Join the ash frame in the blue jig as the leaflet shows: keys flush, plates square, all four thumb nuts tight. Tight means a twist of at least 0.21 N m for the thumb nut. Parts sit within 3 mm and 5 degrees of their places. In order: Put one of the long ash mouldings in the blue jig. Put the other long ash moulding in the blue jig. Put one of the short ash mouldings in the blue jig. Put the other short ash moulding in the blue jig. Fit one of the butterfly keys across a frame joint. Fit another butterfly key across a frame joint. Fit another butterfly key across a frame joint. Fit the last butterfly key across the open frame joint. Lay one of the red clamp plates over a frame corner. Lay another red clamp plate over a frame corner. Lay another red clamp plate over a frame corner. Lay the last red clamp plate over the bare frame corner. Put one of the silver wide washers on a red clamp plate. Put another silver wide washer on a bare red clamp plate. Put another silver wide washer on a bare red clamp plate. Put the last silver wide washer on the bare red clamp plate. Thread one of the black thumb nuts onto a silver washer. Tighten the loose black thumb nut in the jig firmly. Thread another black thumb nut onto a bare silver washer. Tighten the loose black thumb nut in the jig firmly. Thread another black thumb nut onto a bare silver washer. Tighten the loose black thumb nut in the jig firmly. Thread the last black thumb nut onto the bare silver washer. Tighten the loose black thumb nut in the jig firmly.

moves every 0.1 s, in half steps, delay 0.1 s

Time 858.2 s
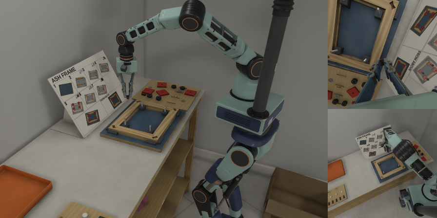C530 R457664566500600499403500475013e529557529

R456502379500484500500e499522446
R459504385500486500500e499524455
R462504392498486501500
R469510411498488501500
R475518435499492503500
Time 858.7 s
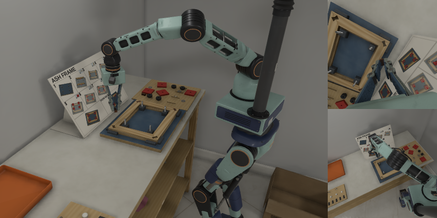C530 R447665535501600500407501463013e528565517

R485530459499496503500
R493536477498496501500
R495524489
hold
hold
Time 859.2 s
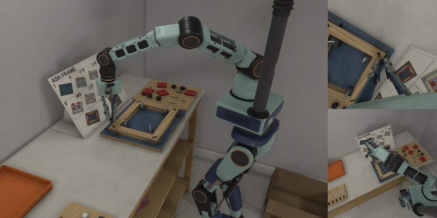C530 R445672529500600499408500460013e526569516

R511502489
R519506479502500499500
R518506480
R511506489
R505510496
